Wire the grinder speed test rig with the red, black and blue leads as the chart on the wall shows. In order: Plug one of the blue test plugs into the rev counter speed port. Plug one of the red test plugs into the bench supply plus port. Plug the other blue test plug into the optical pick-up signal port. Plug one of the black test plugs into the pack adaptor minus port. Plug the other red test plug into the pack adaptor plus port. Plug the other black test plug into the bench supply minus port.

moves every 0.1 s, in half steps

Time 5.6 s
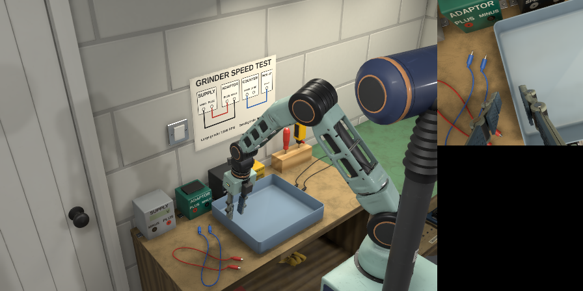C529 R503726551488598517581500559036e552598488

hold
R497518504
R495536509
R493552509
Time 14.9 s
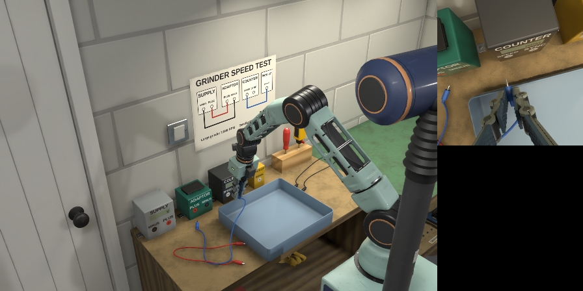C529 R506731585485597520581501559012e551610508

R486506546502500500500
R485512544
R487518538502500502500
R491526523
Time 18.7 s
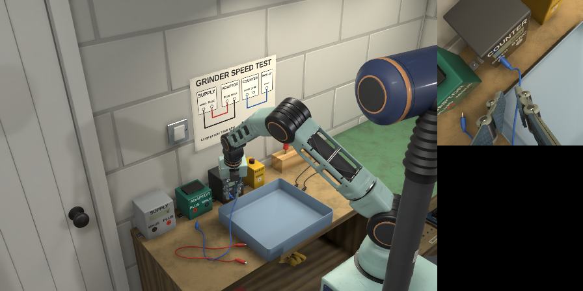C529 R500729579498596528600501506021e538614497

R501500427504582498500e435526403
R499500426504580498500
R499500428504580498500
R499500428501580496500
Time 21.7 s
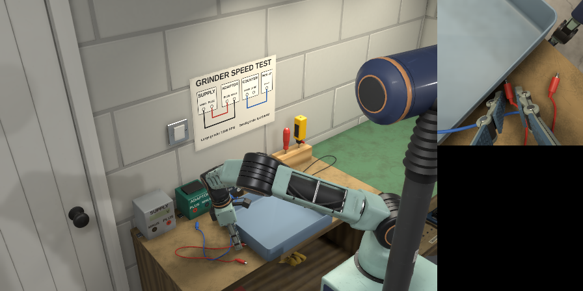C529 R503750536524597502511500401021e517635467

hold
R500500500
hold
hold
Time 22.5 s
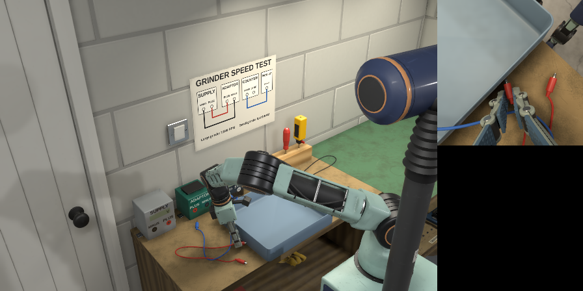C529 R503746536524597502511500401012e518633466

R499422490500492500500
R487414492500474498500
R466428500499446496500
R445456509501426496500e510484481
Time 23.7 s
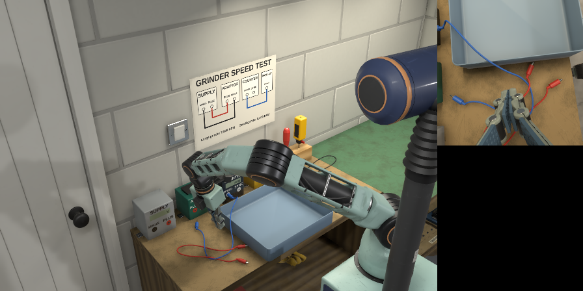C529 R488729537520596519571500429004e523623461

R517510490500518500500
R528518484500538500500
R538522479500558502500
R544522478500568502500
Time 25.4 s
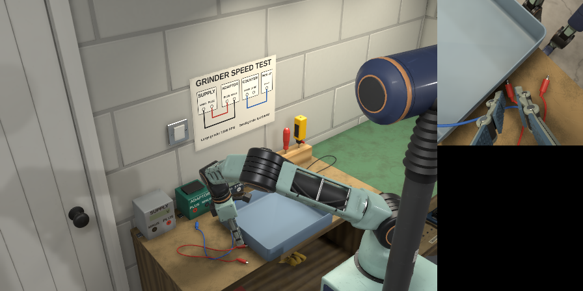C529 R504744534526597503513500401021e519631465

R502538502
R502522502
hold
hold
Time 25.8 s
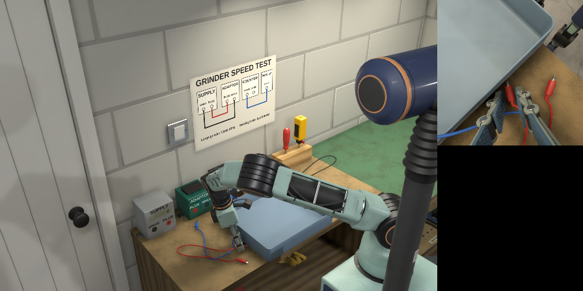C529 R504750535526597503513500401021e517635465

hold
R500502500
R500502500500500500479
hold
hold
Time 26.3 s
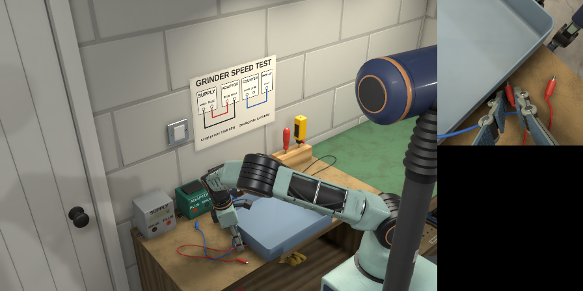C529 R504750535526597503513500401013e517635465

hold
R500498500
R500486498
R500468498
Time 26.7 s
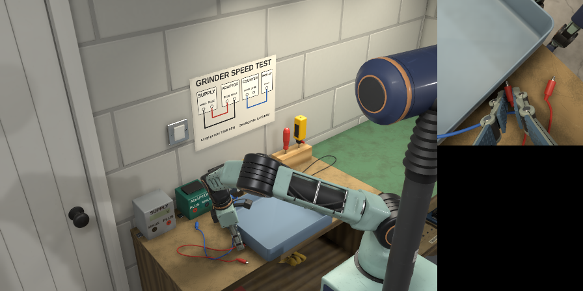C529 R504750535526597503513500401012e517634465

R499436494500496500500
R493414493500486500500
R476416499500460500500
R457436508500436498500
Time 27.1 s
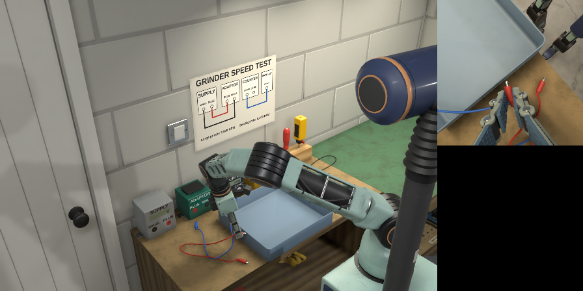C529 R502733534524597507527500404012e522624461

R437466514500422498500
R428488517500420500500e502496500
R424500520500420500500
R426504517500422502500
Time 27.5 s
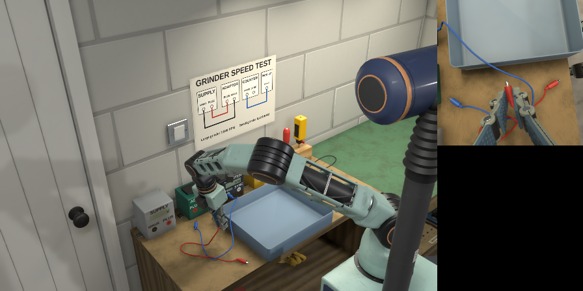C529 R488729537518596519576499435012e523622461

R426508517500422502500
R425508515500420502500
R423510514500420502500
R423510514498420502500
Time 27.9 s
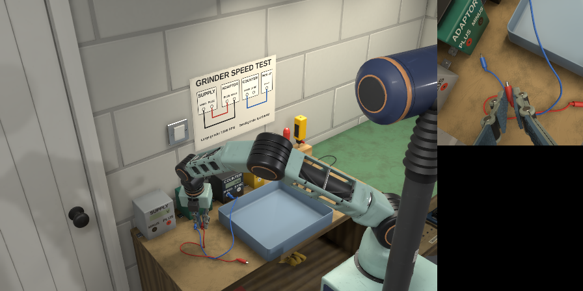C529 R471731540504596526599499488012e524622467

R425514512498420502500
R425516512500420502500
R429518513500430502500
R431520515498440502500
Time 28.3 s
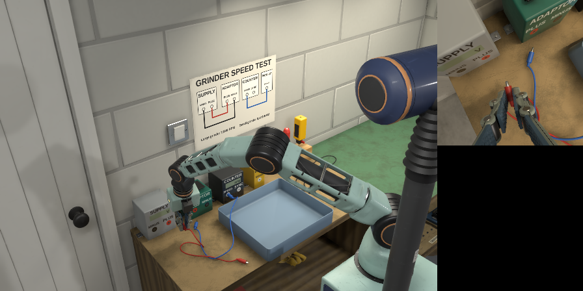C529 R455734543489597524590499544012e523625478

R452524516498464502500
R474522515500486502500
R489514509
hold
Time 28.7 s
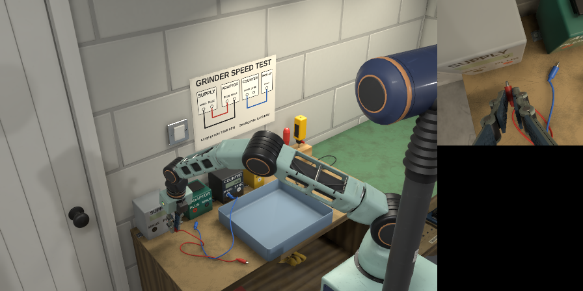C529 R448738546485597521581500559012e522631484

hold
hold
R502508512500498500500
R499516524
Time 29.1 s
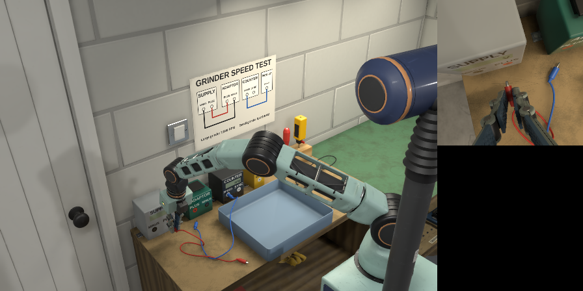C529 R448738547485596522581500559012e522631485

R496518531498498500500
R489512528
R487504524500498502500
R488502520
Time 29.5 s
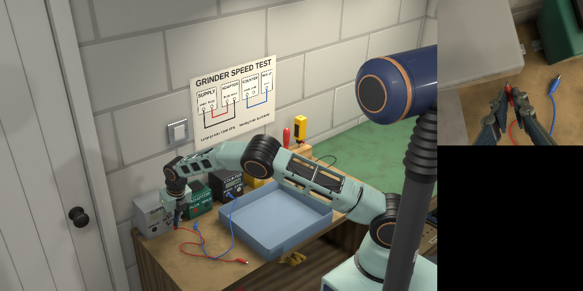C529 R447741553484597520580500560012e521636490

R488500518
R488500516
R486498520
R485498522
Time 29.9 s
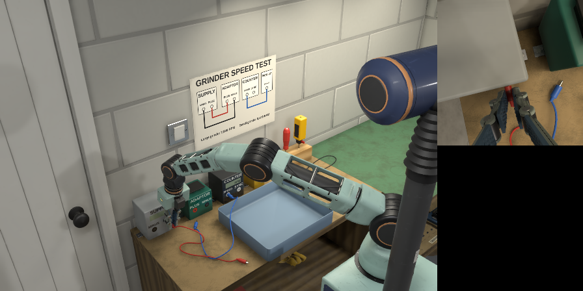C529 R445741555485597519580500560012e520641493

hold
hold
hold
R498498502
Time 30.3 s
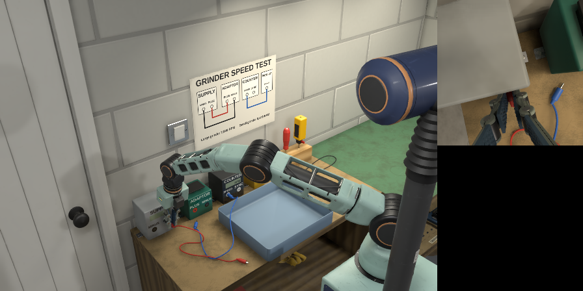C529 R444741556485597519580500560012e520642494

R503500496
R505500495
hold
R503498496
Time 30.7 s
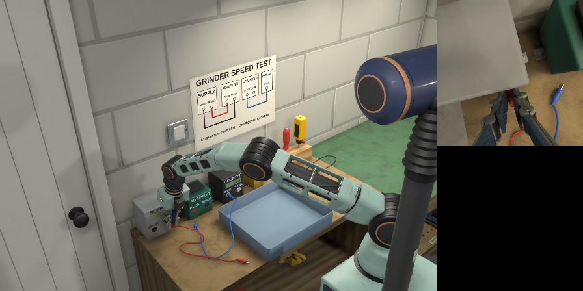C529 R444742556483596521580501561012e521639493

hold
hold
R504500498
R502500500498500498516
hold
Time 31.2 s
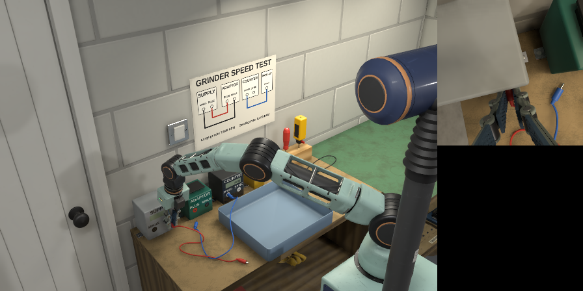C529 R444741556484597520580501561018e521640493

hold
hold
hold
hold
R500484498
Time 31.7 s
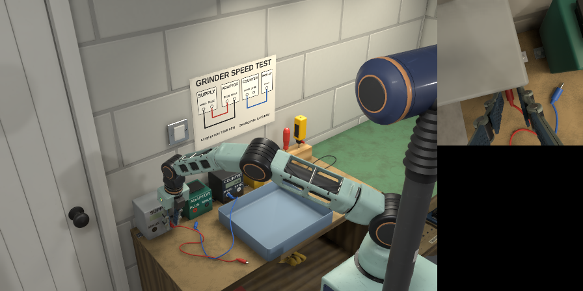C529 R444741556484597520580501561028e521640493

R506466497500504500500e502480484
R528454500502520500500e505462473
R551456504502540500500e508454469
R566474510500560500500e504468467
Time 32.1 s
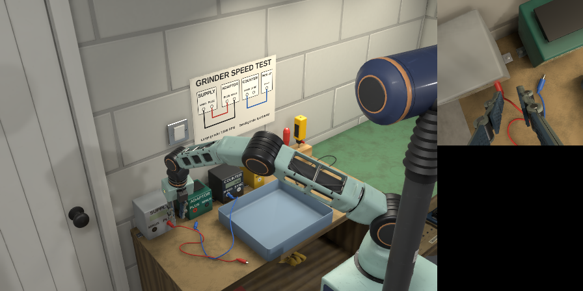C529 R452732557488596524590501543028e522633488

R574498515498576498500
R573510521500578498500
R564512524500570498500
R532508526500544498500
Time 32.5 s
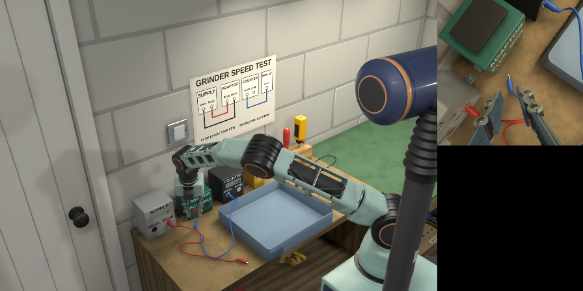C529 R466734561502597525600501491028e521632484

R502504528500522498500
R492502517500508498500
hold
R500500500
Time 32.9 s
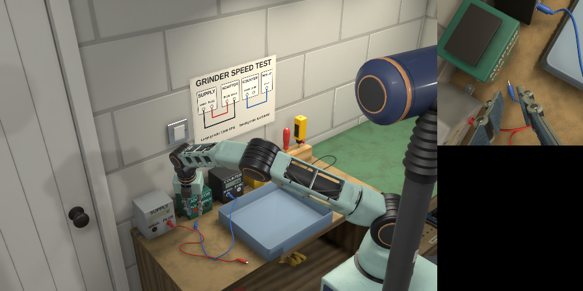C529 R465734564504597525599500485028e520637487

hold
R498504500
R498518500
R498534498
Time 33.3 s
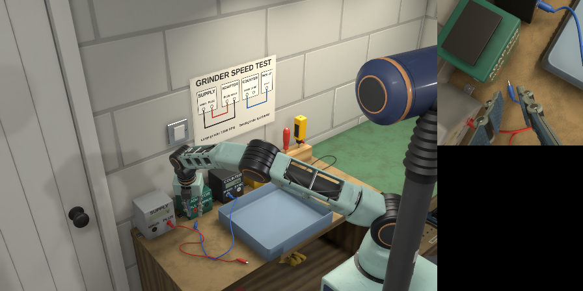C529 R465737564504597525599500485028e520638487

R498550498
R498560498502498502500
R500552500
R500536498
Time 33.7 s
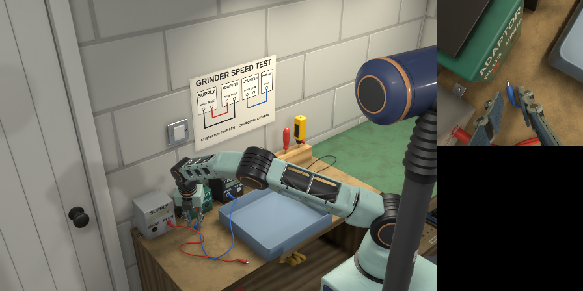C529 R464748564503597526599500486028e518643488

R500518500
R500506500
hold
hold
R500500500500500500472
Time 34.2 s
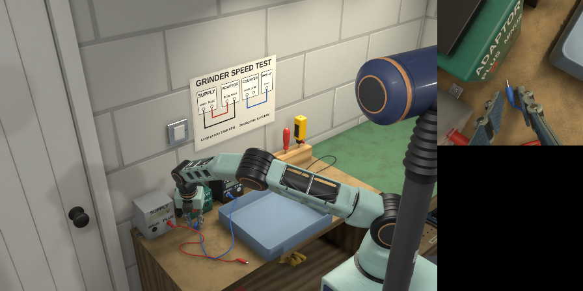C529 R464750564503597526599501486028e517644488

hold
R500500500
hold
hold
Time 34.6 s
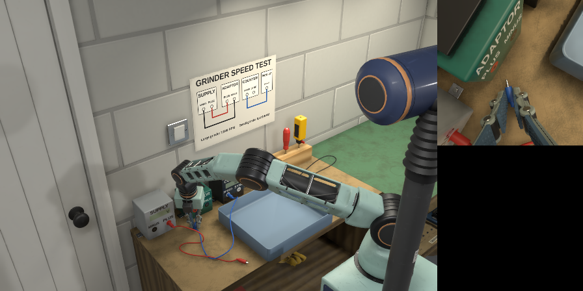C529 R464750564503597526599501486012e517644488

hold
R500498500
R505486493
R513468488
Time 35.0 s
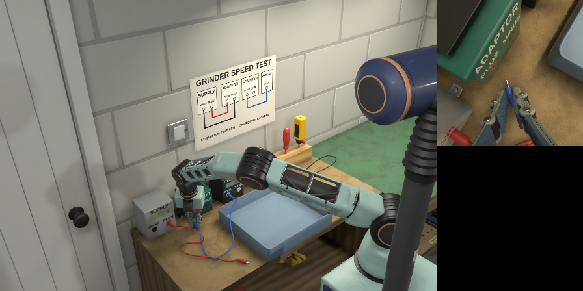C529 R465748563503597526599501486012e518643488

R532442484500494500500
R556424483500486498500
R586420493498476498500
R608432510498470498500
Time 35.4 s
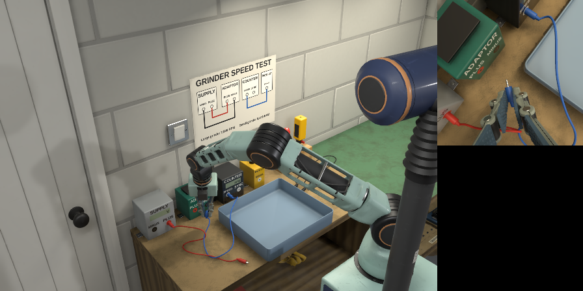C529 R479732561499596527600501500012e525624482

R621452533498468498500e571408519
R623470549500466498500
R621484561500466498500
R617492568498466498500
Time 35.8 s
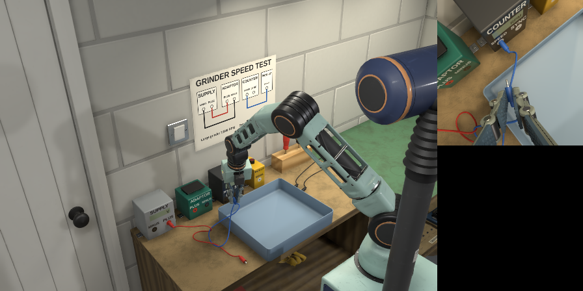C529 R505726572493596526597500525012e541607490

R612496573498466500500
R612500576500466500500
R611502583500466500500
R604506586500466500500
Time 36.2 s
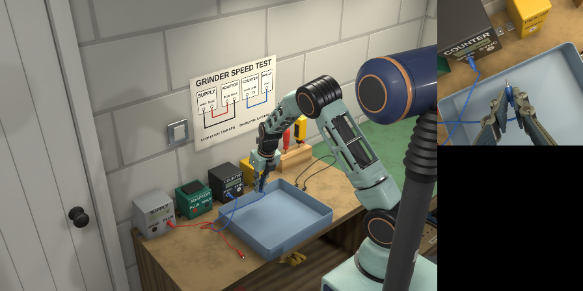C529 R530726589487597523588500548012e559603507

R588512588500472500500
R567518582502480500500
R534522560502488500500
R507522537
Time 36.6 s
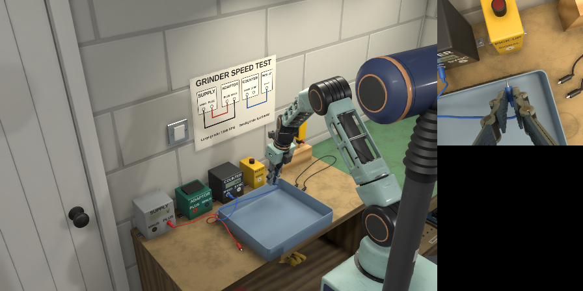C529 R541730605484597521580500559012e570609521

R494514515
hold
hold
hold
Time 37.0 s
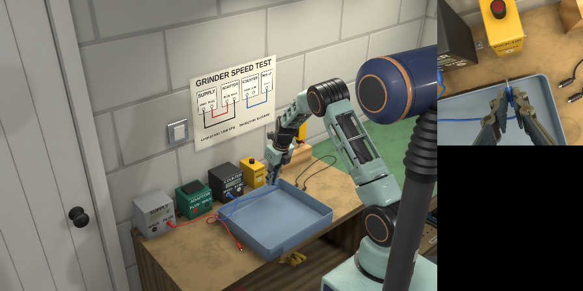C529 R541732606484596522581500559012e569610523

R496502515
R490502532
R488504546
R486506550500498500500
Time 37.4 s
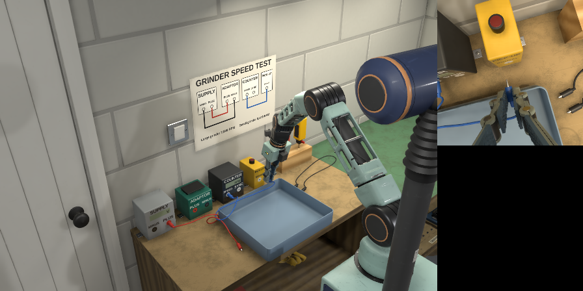C529 R538732613485597521581500559012e568615526

R490516546
R491524537502498502500
R495532521
R497532508
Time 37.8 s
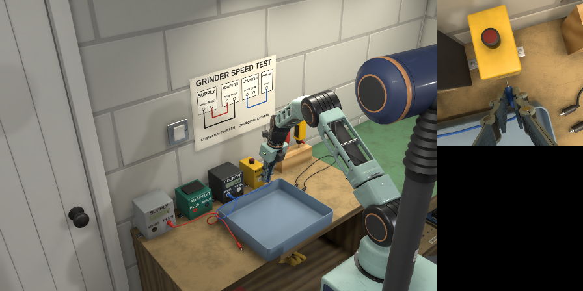C529 R537738619484596521580500560012e567623532

R497526504e491518507
R495518507500500500500
R493508509
R491502511
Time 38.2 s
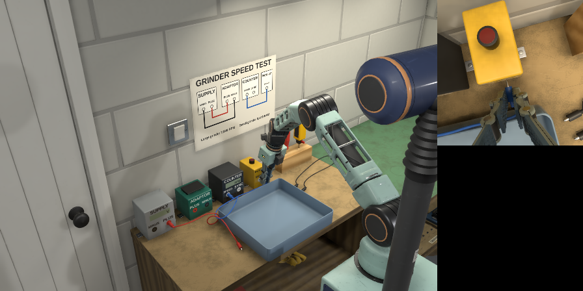C529 R536741620484597521580500560012e566626534

R488498516
R485500522
R485498522
R485496522
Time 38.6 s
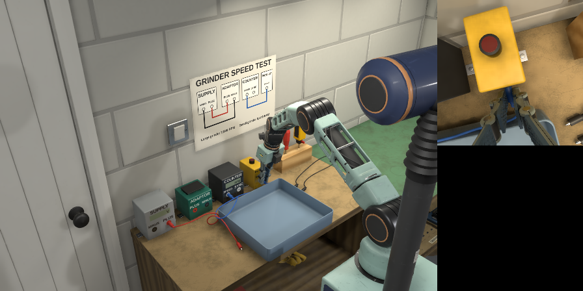C529 R534741622485597519580501561012e565630535

R485496522
hold
hold
hold
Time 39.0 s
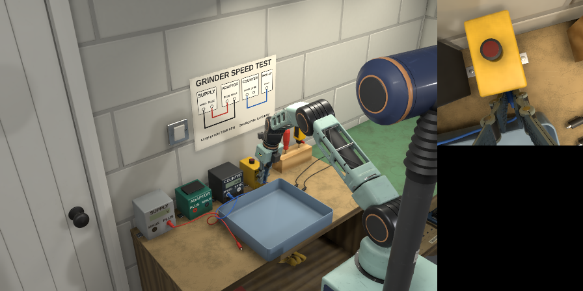C529 R534741623485597519580501560012e564631536

R497498504
R502500498
R503500496
hold
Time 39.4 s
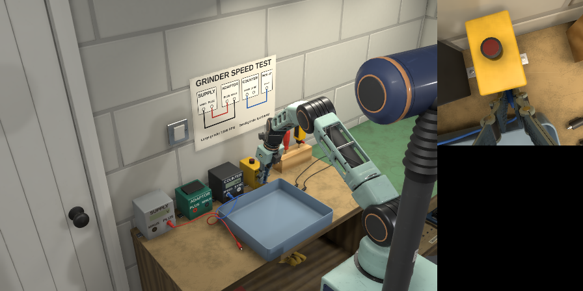C529 R534741623484596522580500560012e565629535

hold
R500500498
R500500500498500500516
hold
hold
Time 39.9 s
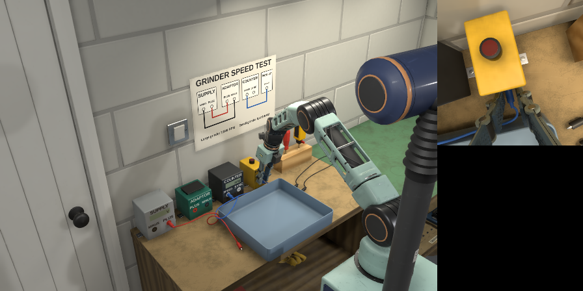C529 R534741623484596521580501560027e565630535

hold
hold
hold
R500486500
R504472498500498500500
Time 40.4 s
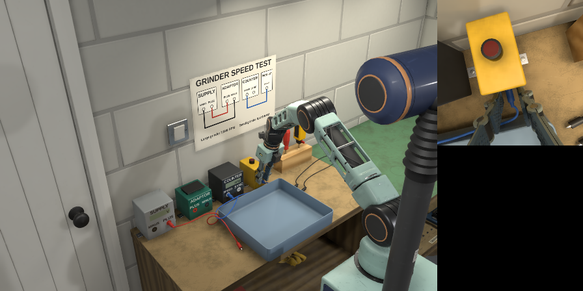C529 R534740623483596521580501560028e565629535

R516454496500486498500
R528448496498470498500
R538460499496448497500
R544478500495432495500
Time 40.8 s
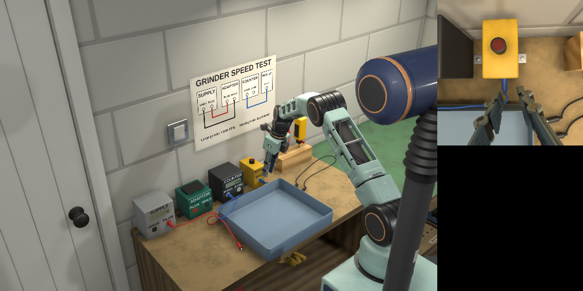C529 R540730622481597514559500581028e572624535

R544492500495426495500
R546496500495422495500
R547498502497422494500
R547500502499424494500
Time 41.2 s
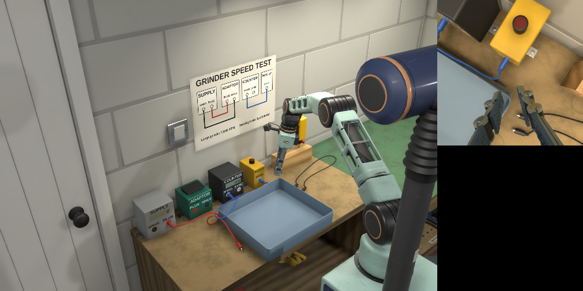C529 R550729623482598501505500600028e582630541

R547500502501424492500
R549500502501422492500
R547502502501424494500
R549504504503424494500
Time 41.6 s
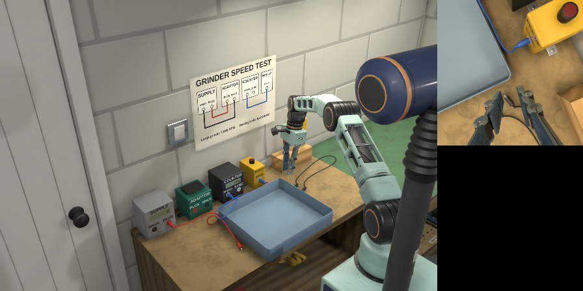C529 R561730623489599493450500587028e586636545

R547508502505430495500
R543512503503442496500
R529518502502466498500e502508504
R512524500
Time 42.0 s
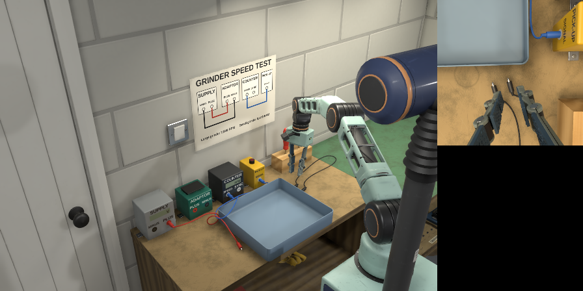C529 R569733624494600493423500564028e589637546

R504518498
R500508500
R500500502
hold
R500502500
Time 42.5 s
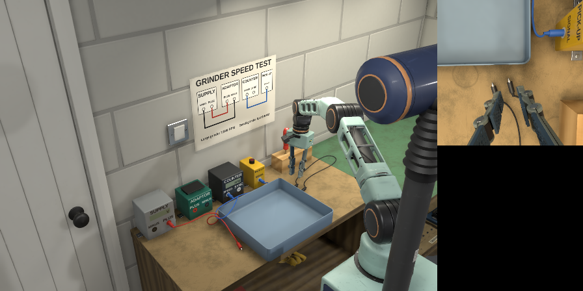C529 R569735624494600493423500564028e589638546

R500518502
R501538504
R501554504502498498500
R501560504
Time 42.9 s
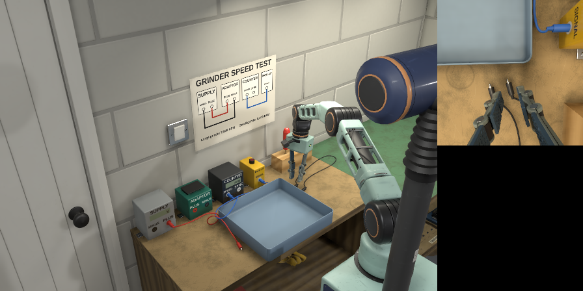C529 R569742624495600493423500564028e589642548

R500552502
R500538502
R500518502
hold
